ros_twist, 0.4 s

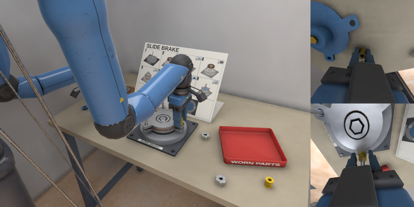R 447 -190 82, 0 0 -100, 99 13 0, 38. L 352 203 17, 0 0 -100, -38 -92 0, 21. Base. Camera -140 -574 586, 65 56 -52, 63 -77 -4

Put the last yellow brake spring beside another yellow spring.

right_twist: {linear: {x: 0.000, y: 0.000, z: -0.001}, angular: {x: 0.00, y: 0.00, z: 0.00}}
right_gripper: {position: 0.000}
left_twist: {linear: {x: 0.000, y: 0.000, z: 0.000}, angular: {x: 0.00, y: 0.00, z: 0.00}}
left_gripper: {position: 0.038}
cmd_vel: {linear: {x: 0.000, y: 0.000}, angular: {z: 0.000}}
